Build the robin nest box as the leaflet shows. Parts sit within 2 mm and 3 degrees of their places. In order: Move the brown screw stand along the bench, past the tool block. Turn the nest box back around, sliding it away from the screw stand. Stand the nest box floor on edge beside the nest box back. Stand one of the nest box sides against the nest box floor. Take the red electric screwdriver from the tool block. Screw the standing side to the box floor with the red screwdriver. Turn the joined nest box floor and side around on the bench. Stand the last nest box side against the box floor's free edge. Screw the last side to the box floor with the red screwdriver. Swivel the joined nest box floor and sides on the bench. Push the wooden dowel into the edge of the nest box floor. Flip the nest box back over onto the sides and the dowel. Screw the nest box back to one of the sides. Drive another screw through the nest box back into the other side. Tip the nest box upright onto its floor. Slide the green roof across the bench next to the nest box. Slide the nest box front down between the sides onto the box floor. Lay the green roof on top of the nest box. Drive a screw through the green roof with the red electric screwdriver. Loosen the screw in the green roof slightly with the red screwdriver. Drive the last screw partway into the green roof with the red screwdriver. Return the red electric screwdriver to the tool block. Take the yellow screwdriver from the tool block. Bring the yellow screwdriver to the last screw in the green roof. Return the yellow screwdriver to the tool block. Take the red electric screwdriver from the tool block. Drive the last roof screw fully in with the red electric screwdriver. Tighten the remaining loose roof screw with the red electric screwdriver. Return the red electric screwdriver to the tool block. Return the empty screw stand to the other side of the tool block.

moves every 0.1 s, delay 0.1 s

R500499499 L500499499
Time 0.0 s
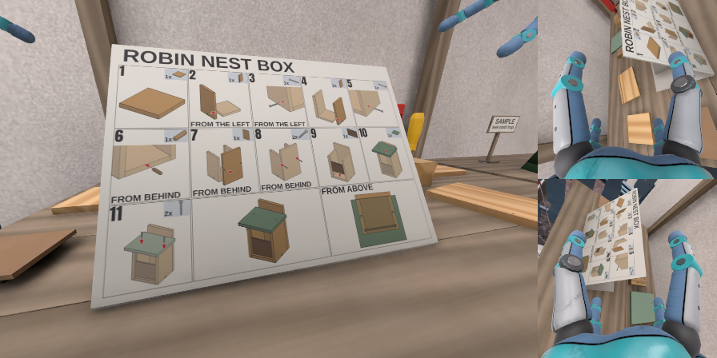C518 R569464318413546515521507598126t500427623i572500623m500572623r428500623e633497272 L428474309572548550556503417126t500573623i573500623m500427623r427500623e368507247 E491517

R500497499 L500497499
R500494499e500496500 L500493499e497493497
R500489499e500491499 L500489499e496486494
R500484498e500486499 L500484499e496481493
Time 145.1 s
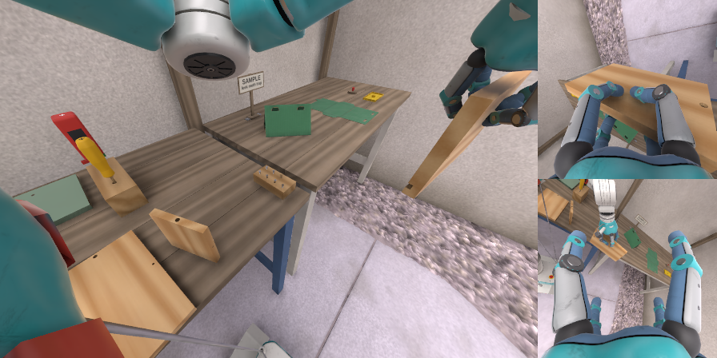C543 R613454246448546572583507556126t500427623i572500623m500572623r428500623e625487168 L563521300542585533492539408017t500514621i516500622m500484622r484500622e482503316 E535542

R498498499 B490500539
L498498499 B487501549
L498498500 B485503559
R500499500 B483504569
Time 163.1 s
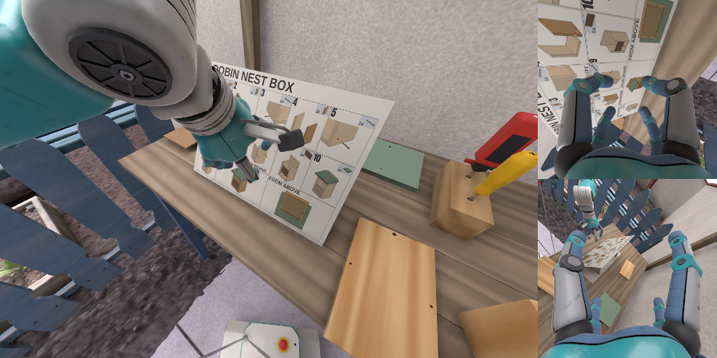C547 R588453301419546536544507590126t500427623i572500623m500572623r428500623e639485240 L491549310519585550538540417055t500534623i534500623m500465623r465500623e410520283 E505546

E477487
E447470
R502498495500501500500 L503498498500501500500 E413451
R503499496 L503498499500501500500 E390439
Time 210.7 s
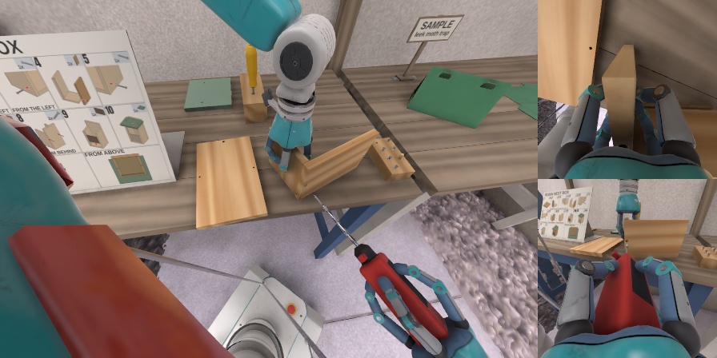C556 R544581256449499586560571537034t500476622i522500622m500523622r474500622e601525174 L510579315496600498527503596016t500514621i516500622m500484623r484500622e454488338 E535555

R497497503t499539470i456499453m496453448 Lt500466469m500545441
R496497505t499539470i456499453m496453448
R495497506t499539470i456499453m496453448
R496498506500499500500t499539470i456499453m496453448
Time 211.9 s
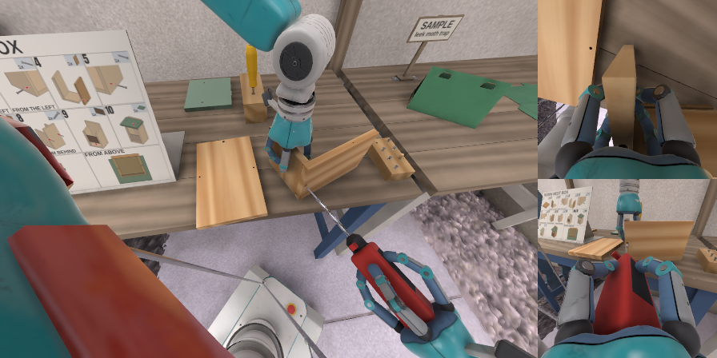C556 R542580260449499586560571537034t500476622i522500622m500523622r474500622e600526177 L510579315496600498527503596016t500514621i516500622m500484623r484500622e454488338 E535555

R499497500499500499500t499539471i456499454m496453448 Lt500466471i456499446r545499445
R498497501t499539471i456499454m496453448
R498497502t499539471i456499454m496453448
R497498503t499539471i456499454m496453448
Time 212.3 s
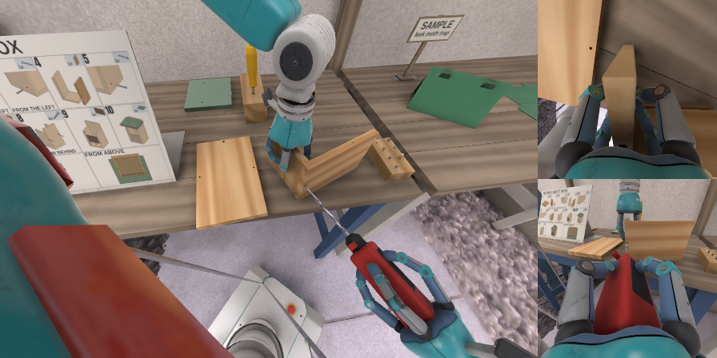C556 R541580261449500586561571536034t500476622i522500622m500523622r474500622e600526177 L510579315496600498527503596016t500514621i516500622m500484623r484500622e454488338 E535555

R497498504t499539471i456499454m496453448
R497498505t499539471i456499454m496453448
R496498505t499539470i456499454m496453448
R500498499t499539470i456499454m496453448 L500499499
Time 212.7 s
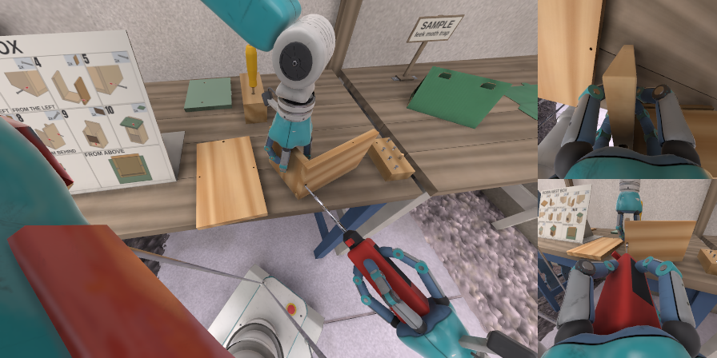C556 R541580262449500586561571536034t500476622i522500622m500523622r474500622e600527178 L510579315496600498527503596016t500514621i516500622m500484623r484500622e454487338 E535555

Rt499539470i456499454m496453448
Rt499539470i456499454m496453448
Rt499539470i456499454m496453448
Rt499539470i456499454m496453448
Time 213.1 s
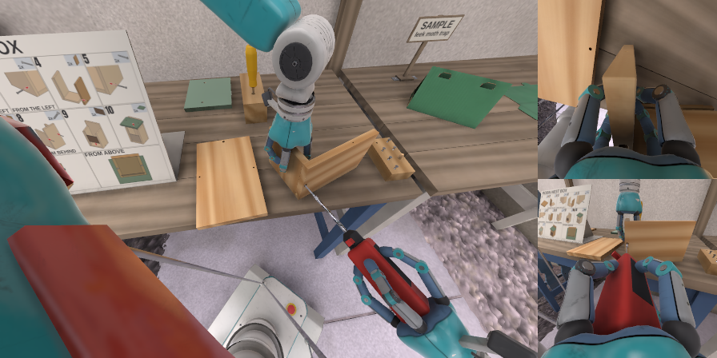C556 R541580262449500586561571536034t500476622i522500622m500523622r474500622e600526178 L510580315496600498527503596016t500514621i516500622m500484623r484500622e454488338 E535555

Rt499539470i456499454m496453448 Li456499446m500545440r545499445
Rt499539470i456499454m496453448
Rt499539470i456499454m496453448 Li456499445r545499444
R500497499t499539470i456499454m496453448 Lt500467471i456499445r545499444
Rt499539470i456499454m496453448 Li456499445r545499444
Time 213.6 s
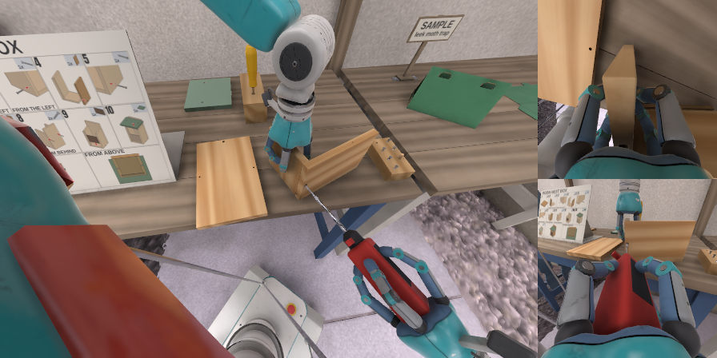C556 R541580262449500586561571536034t500476622i522500622m500523622r474500622e600526178 L510580315496600498527503596016t500514621i516500622m500484623r484500622e454488338 E535555

Rt499539470i456499454m496453448 Li456499445r545499444
R499498500t499539470i456499454m496453448 Li456499445r545499444
R498497502t499539470i456499454m496453448 Li456499445m500545439r545499444
R497497503t499539470i456499454m496453448 Li456499445r545499444
R497498504t499539470i456499454m496453448 Lt500467472i456499445r545499444
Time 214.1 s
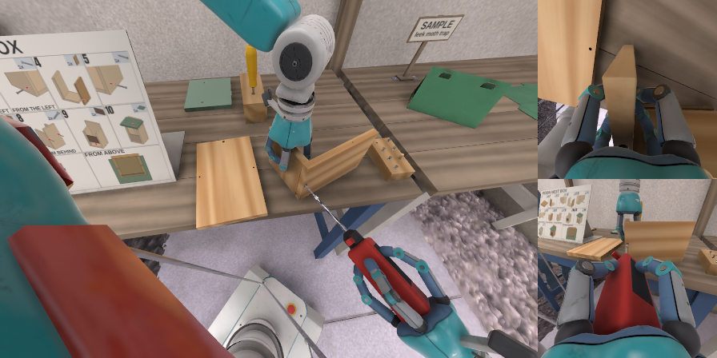C556 R541579263449500586561571536034t500476622i522500622m500523622r474500622e600526178 L510580315496600498527503596016t500514621i516500622m500484623r484500622e454488338 E535555

R497499503t499539470i456499454m496453448 Li456499445r545499444
R498498503t499539470i456499454m496453448 Li456499445r545499444
R498498503t499539470i456499454m496453448 Li456499445r545499444
R497498504t499539470i456499454m496453448 Li456499445r545499444
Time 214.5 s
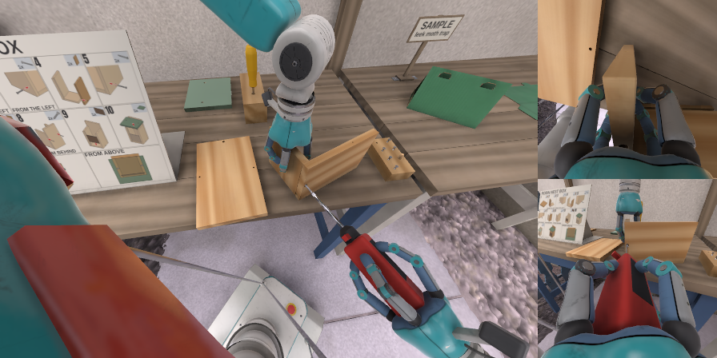C556 R540579264449500586561571536034t500476622i522500622m500523622r474500622e599527179 L510580315496600498527503596016t500514621i516500622m500484623r484500622e454488338 E535555

R497499504t499539470i456499454m496453448 Li456499445r545499444
R497498503t499539470i456499454m496453448 Li456499445r545499444
R497498503t499539470i456499454m496453448 Li456499445r545499444
R497498503t499539470i456499454m496453448 Li456499446r545499444
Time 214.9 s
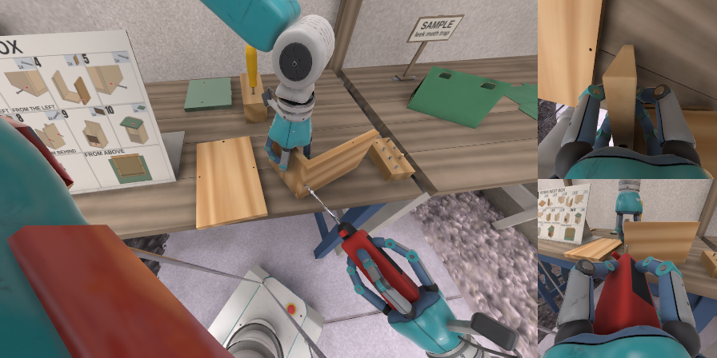C556 R539579266449500586561571536034t500476622i522500622m500523622r474500622e599527180 L510580316496600498527503596016t500514621i516500622m500484623r484500622e454488338 E535555

R500498499t499539470i456499454m496453448r552499445 L500499499i456499445r545499444
Rt499539470i456499454m496453448 Lt500467473i456499446r545499445
Rt499539470i456499454m496453447 Li456499446r545499444
Rt499539470i456499454m496453448 Li456499445r545499444
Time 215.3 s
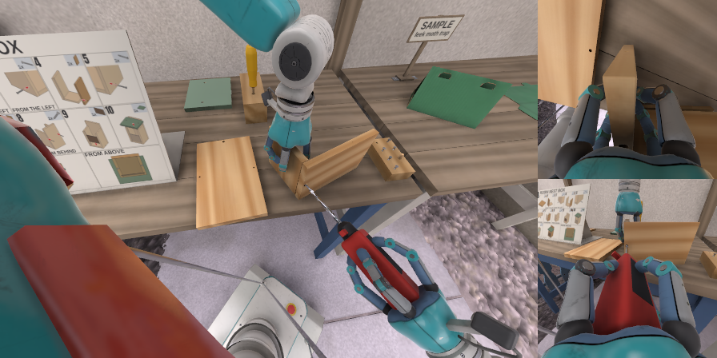C556 R539579266449500586561571536034t500476622i522500622m500523622r474500622e599527180 L510580316496600498527503596016t500514621i516500622m500484623r484500622e454488338 E535555

Rt499539470i456499454m496453448 Li456499445m500545438r545499444
Rt499539470i456499454m496453448 Li456499445r545499444
Rt499539470i456499454m496453447 Li456499445r545499444
R499498500t499539471m496453448 Li456499445r545499444
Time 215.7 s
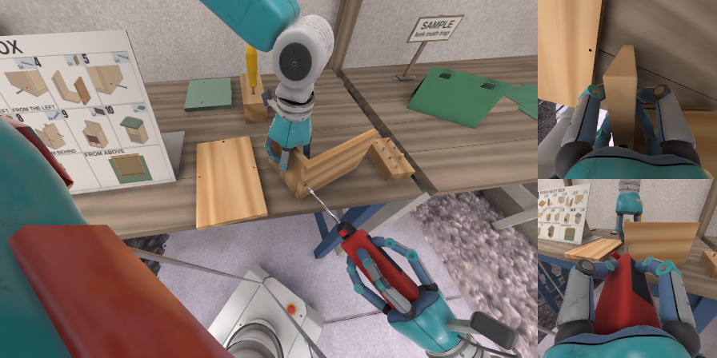C556 R539579266449500586561571536034t500476622i522500622m500523622r474500622e599527180 L510580316496600498527503596016t500514621i516500622m500484623r484500622e454488338 E535555

R498498501t499539471m496453448 L500498498i456499445r545499444
Rt499539470i456499454m496453447 L500498497i456499445r545499444
R498498502t499539470i456499454m495453447 L501498496i456499445r545499444
R497498503t499539471m495453448r552499446 Li456498445r545499444
Rt499539470i456499454m495453448r552499446 L502498496i456498445r545499444
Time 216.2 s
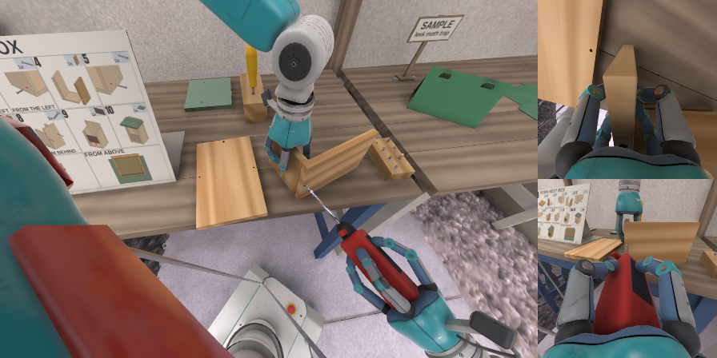C556 R539580266449500586561571536034t500476622i522500622m500523622r474500622e598528180 L510580316496600498526503596016t500514621i516500622m500484623r484500622e454488338 E535555

R496498504t499539470i456499454m495453448 L503498495t500468473i456498445r545498444
Rt499539470i456499454m495453448r552499446 L503498494i456498445r545498444
R496497504t499539470i456499454m495453448r552499445 L503499493i456498445r545498444
R496497505t499539470i456499454m495453448r552499445 L504499492t500468474i456498445r545498445
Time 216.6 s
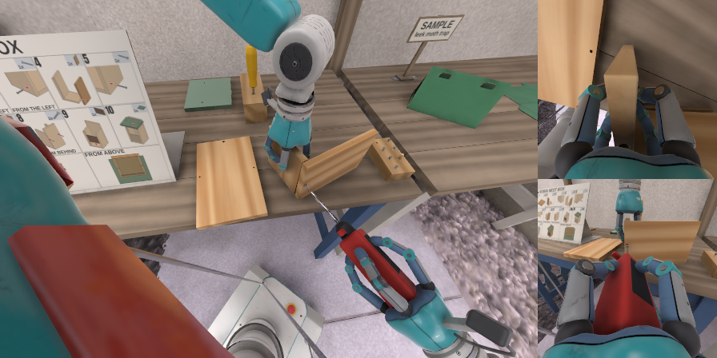C556 R539580266449500586561571536034t500476622i522500622m500523622r474500622e598528180 L510580316496600498526503596016t500514621i516500622m500484623r484500622e454488338 E535555

Rt499539470i456499454m495453448 Li456498445r545498445
Rt499539470i456499454m495453448r552499446 Li456498445r545498445
Rt499539470i456499454m495453448r552499446 Li456498445r545498444
Rt499539470i456499454m495453448r552499446 Li456498445r545498444
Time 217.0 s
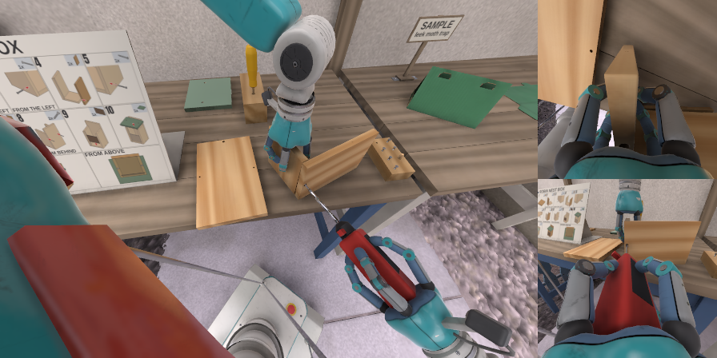C556 R538580266449500586561571536034t500476622i522500622m500523622r475500622e598528181 L510580316495600499526502596017t500514621i516500622m500484623r484500622e454488338 E535555

Rt499539470i456499454m495453448 Li456498445r545498444
Rt499539470i456499454m495453448 Li456498445r545498444
Rt499539470i456499454m495453448 Li456498445r545498444
Rt499539470i456499454m495453448 Li456498445r545498444
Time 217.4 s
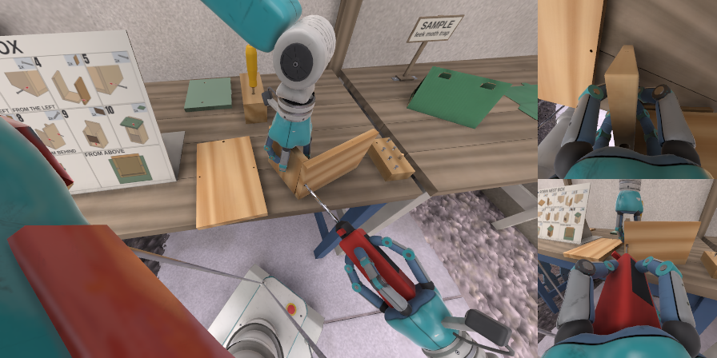C556 R538580266449500586561570537034t500476622i522500622m500523622r475500622e598528181 L510580316495600499526503596017t500514621i516500622m500484623r484500622e454488338 E535555

Rt499539470i456499454m495453448 Li456498445r545498444
Rt499539470i456499454m495453448 Li456498445r545498444
Rt499539470i456499454m495453448 Li456498445r545498444
R496497505t499539470i456499454m495453448 Li456498445m500545437r545498444
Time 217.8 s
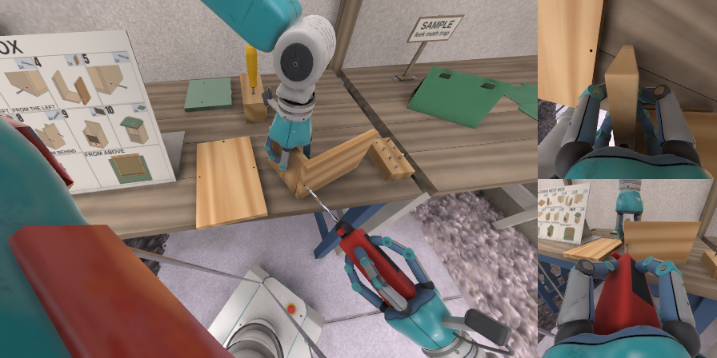C556 R538580266449500586561570537034t500476622i522500622m500523622r475500622e598528181 L510580316495600499526503596017t500514621i516500622m500484623r484500622e455488338 E535555

Rt499539470i456499454m495453448 Li456498445r545498444
R496497505t499539470i456499454m495453448 Li456498445r545498444
Rt499539470i456499454m495453448 Lt500468475i456498445r545498444
R496497505t499539470i456499454m495453448 Li456498445r545498444
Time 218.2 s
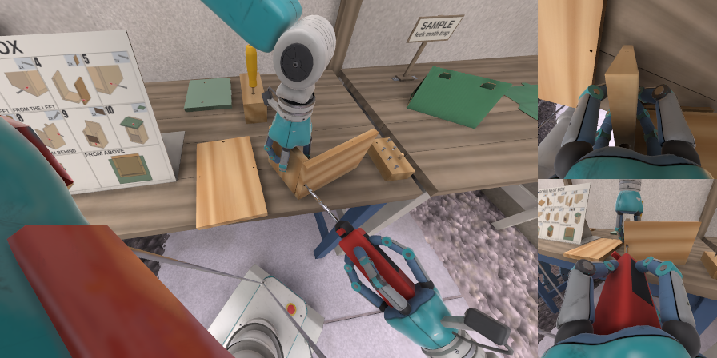C556 R538580267449500586561570537034t500476622i522500622m500523622r475500622e598528181 L510580316495600499526503596017t500514621i516500622m500484623r484500622e454488338 E535555

R495497505t499539470i456499454m495453448 Li456498445r545498444
Rt499539470i456499454m495453448 Li456498445r545498444
Rt499539470i456499454m495453448r552499445 Li456498445r545498444
R496497505t499539470i456499454m495453448r552499445 Li456498445r545498444
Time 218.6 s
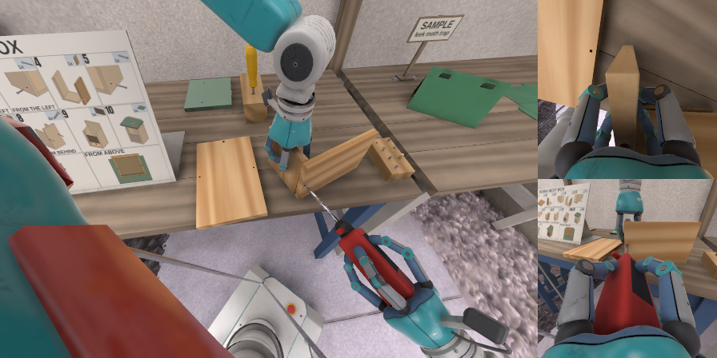C556 R538580267449500586561570537034t500476622i522500622m500523622r475500622e598528181 L510580316495600499526503596017t500514622i516500622m500484623r484500622e454488338 E535555

Rt499539470i456499454m495453448 Li456498445r545498444
R496497505t499539470i456499454m495453448r552499446 Li456498445r545498444
Rt499539470i456499454m495453448r552499446 Li456498445r545498444
Rt499539470i456499454m495453448r552499446 Li456498445r545498444
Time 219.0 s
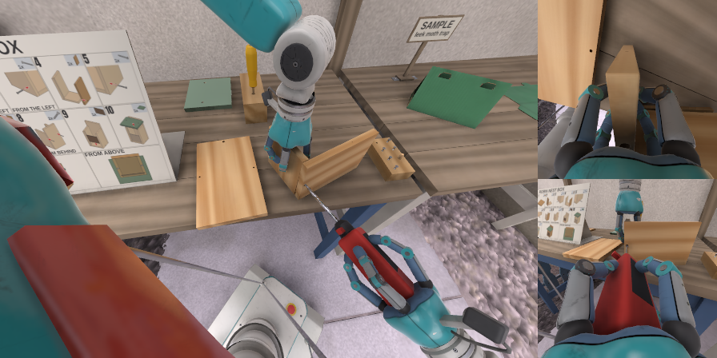C556 R538580267449500586561570537034t500476622i522500622m500523622r475500622e598528181 L510580316495600499526503596017t500514622i516500622m500484623r484500622e454488338 E535555

Rt499539470i456499454m495453448 Li456498445r545498444
R496497505t499539470i456499454m495453448 Li456498445r545498444
Rt499539470i456499454m495453448 Li456498445r545498444
R495497505t499539470i456499454m495453448r552499446 Li456498445r545498444
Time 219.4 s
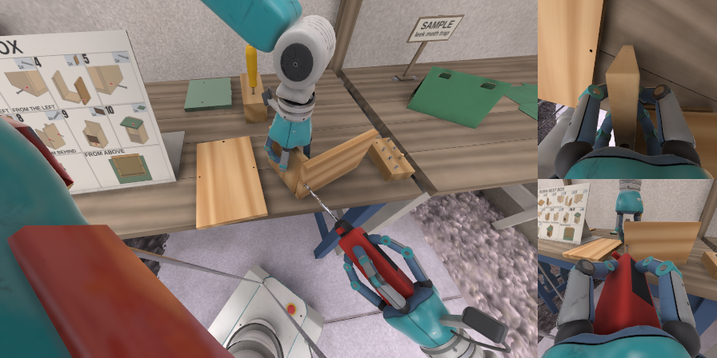C556 R538580267449500586561570537034t500476622i522500622m500523622r475500622e598528181 L510580316495600499526503596017t500514622i516500622m500484623r484500622e454488338 E535555

Rt499539470i456499454m495453448r552499446 Li456498445r545498444
R495497506t499539470i456499454m495453448r552499445 Li456498445r545498444
R494497507t499539470i456499454m495453448r552499445 Li456498445r545498444
R494497508t499539470i456499454m495453448 Li456498445r545498444
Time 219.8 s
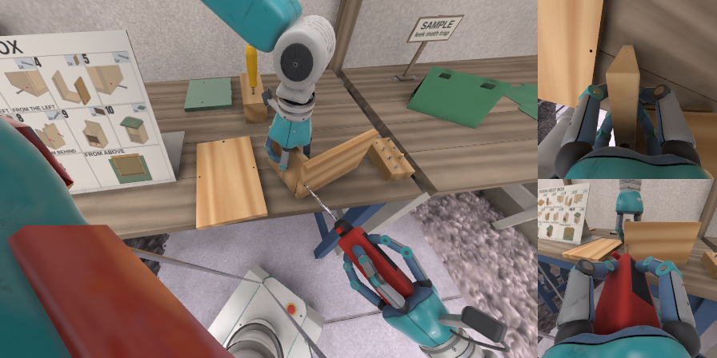C556 R538580267449500586561570537034t500476622i523500622m500523622r475500622e597528181 L510580316495600499526503596017t500515622i516500622m500484623r484500622e454488338 E535555

Rt500539468i453500451m500452451r550500450 Li456498445r545498444
R494496508499500500500 Li456498445r545498444
R493496508 Li456498445r545498444
L504498491t500465466i456500446m500546443r545500445
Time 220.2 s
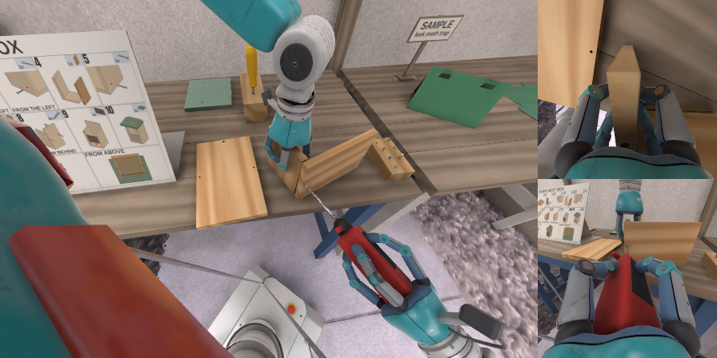C556 R538580268449500586561570537034t500476622i522500622m500523622r475500622e597528181 L510580316495600499526503597017t500515622i516500622m500484623r484500622e454488338 E535555

hold
R494497508
hold
R493496508
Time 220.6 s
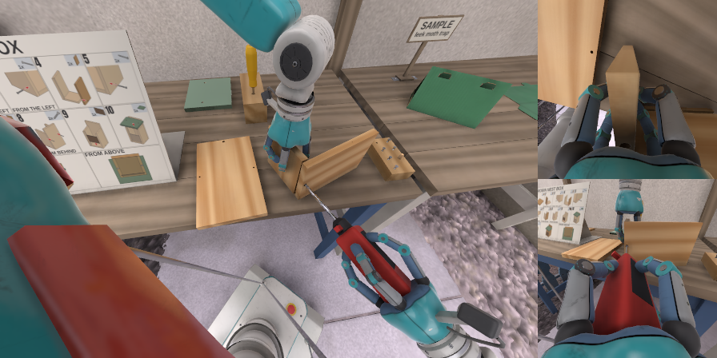C556 R537580268449500586561570536034t500475622i522500622m500523622r475500622e597529181 L510580316495600499526503597016t500514621i516500622m500484623r484500622e454488338 E535555

hold
R494496508
R494497509
hold
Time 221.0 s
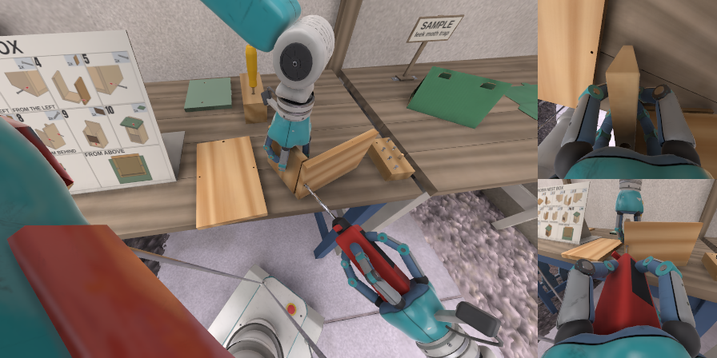C556 R537580268449500586562570536034t500476622i522500622m500523622r475500622e597529181 L510580316495600499526503597016t500514621i516500622m500484623r484500622e454488338 E535555

hold
R493496508
hold
hold
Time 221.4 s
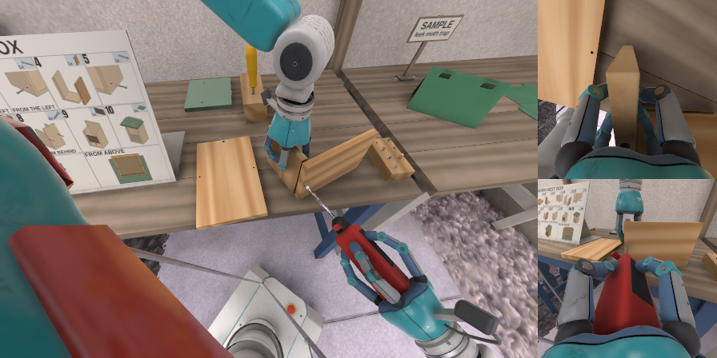C556 R537580268449500586561570537034t500476622i522500622m500523622r475500622e597529182 L509580316495600499526503597016t500514621i516500622m500484623r484500622e454488338 E535555

R494496508
R494497509
hold
R494496508
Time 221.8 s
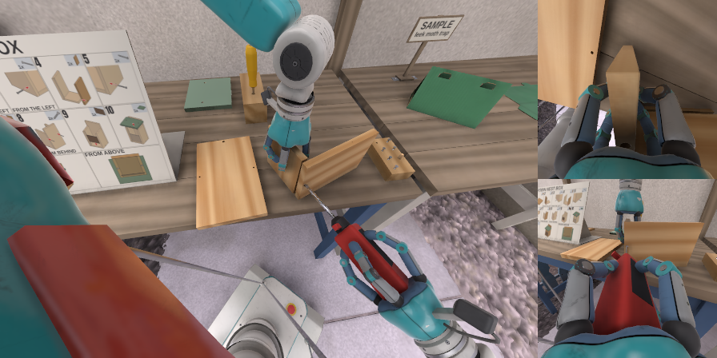C556 R537580269449500586562570537034t500475622i522500622m500523622r475500622e597529182 L509580316495600499526503597016t500514621i516500622m500484623r484500622e454488338 E535555

hold
hold
hold
R494497508
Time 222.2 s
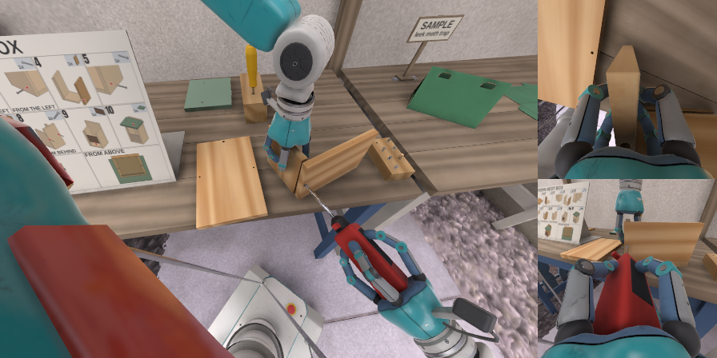C556 R537580269449500586562570537034t500476622i522500622m500523622r475500622e597529182 L509580316495600499526503597016t500514621i516500622m500484623r484500622e454488338 E535555

hold
R494496508
hold
R494496508
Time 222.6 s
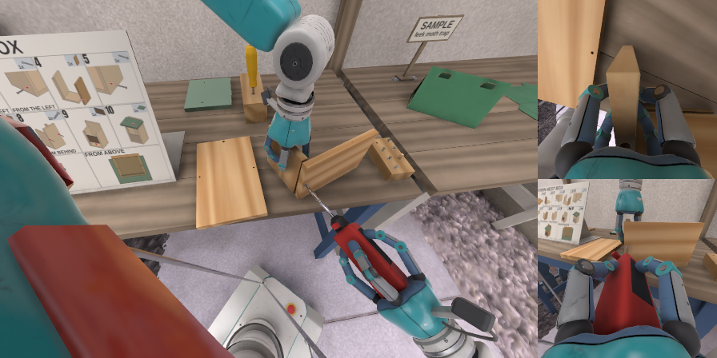C556 R537580269449500586562570537034t500476622i522500622m500523622r475500622e597529182 L509580316495600499526503597016t500514621i516500622m500484623r484500622e454488338 E535555

hold
R494497508
hold
R493496508
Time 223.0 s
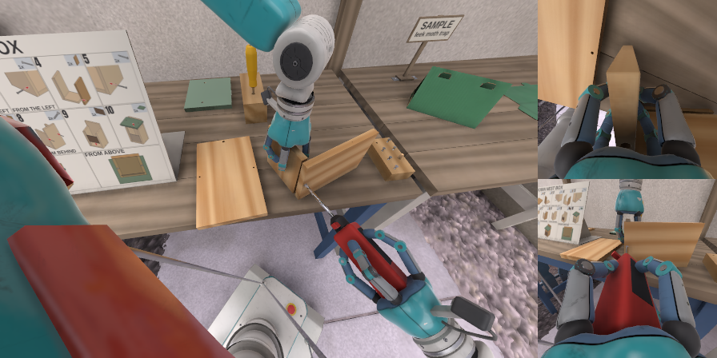C556 R537580269449500586562570537034t500475622i522500622m500523622r475500622e597529182 L509580316495600499526503597016t500514621i516500622m500484623r484500622e454488338 E535555

hold
R494496508
hold
R494497508
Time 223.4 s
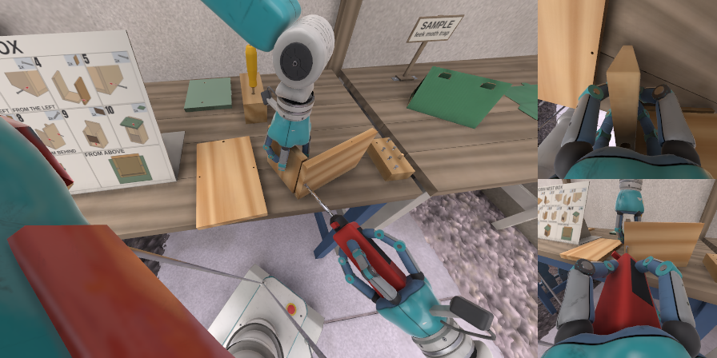C556 R536580269449500586562570537034t500476622i522500622m500523622r475500622e596529182 L509580316495600499526503597016t500514621i516500622m500484623r484500622e454488338 E535555

hold
R494496509
hold
R494496508 L506498489500501497500
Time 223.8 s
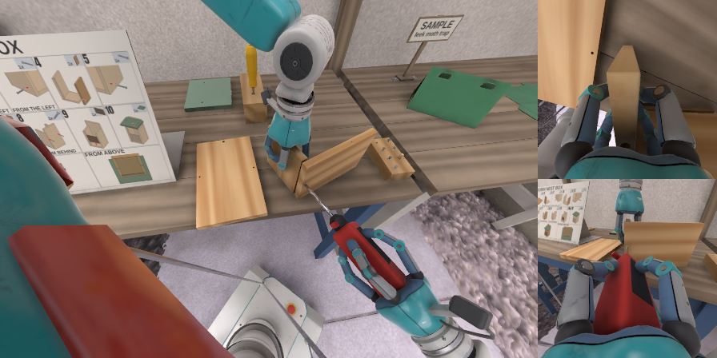C556 R536580270449500586562570537034t500475622i522500622m500523622r475500622e596529183 L509580316494600499526503597017t500514621i516500622m500484623r484500622e454488338 E535555

hold
R493497508 L506498488500500496500
L506499487500501496500
L507498487500501496500
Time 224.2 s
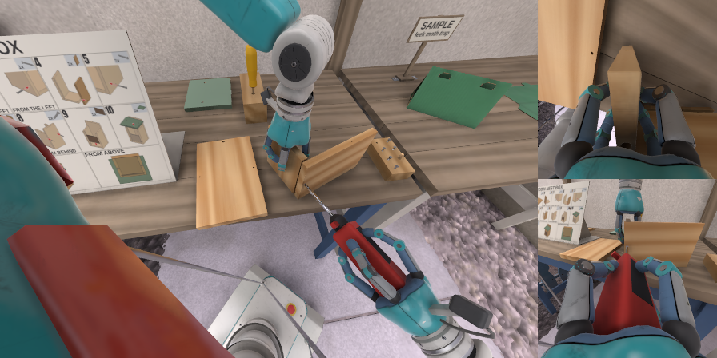C556 R536580270449500586562570537034t500475622i523500622m500523622r475500622e596529183 L509580316496600500526501597017t500514621i516500622m500484623r484500622e454488338 E535555

L507498487500501496500
hold
hold
R494496509
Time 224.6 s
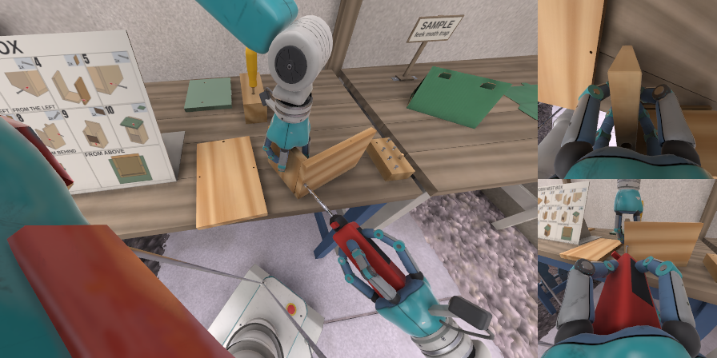C556 R536580269449500586562569537034t500475622i523500622m500523622r475500622e596529183 L510580316497600501526500597017t500514621i516500622m500484623r484500622e453488338 E535555

hold
hold
L507499488
hold
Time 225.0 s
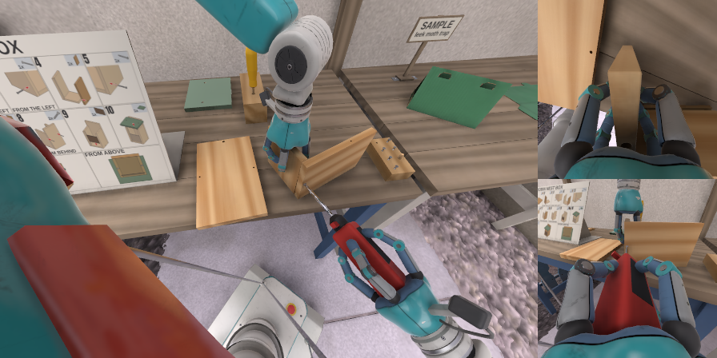C556 R536580270449500586562569537034t500475622i522500622m500523622r475500622e596529183 L510580316497600501526500597017t500514621i516500622m500484623r484500622e454488338 E535555

R493496509
R493496510
hold
R493496510
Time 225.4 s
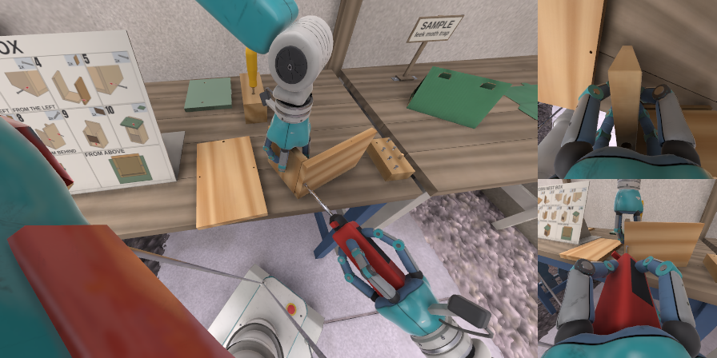C556 R536580270449500586562569537034t500475622i522500622m500523622r475500622e596529183 L510580316497600501526500597017t500514621i516500622m500484623r484500622e454488338 E535555

hold
R493496510
hold
R493496510
